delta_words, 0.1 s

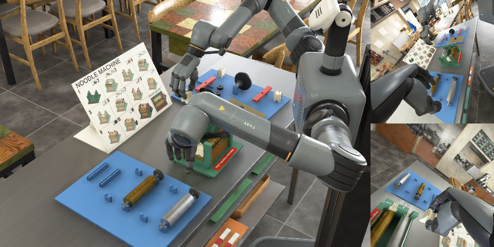R 4 898 1419, 0 100 1, -70 1 -72, 19, tips 16 29 123, 25 64 125, 6 65 125, -14 58 121. L 0 830 966, 1 100 0, 25 0 -97, 41, tips 16 -18 124, 26 -75 125, 6 -76 124, -15 -75 121. Base. Camera 1172, 0 59 81, 100 0 0

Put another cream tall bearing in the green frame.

R left 4 down 8 near 46 tipnear 1 ccw 8 close 15t502512497i499494498m500496499r500500500 L right 0 tipaway 0 open 1t500500500i500500500r500500500 B500500500
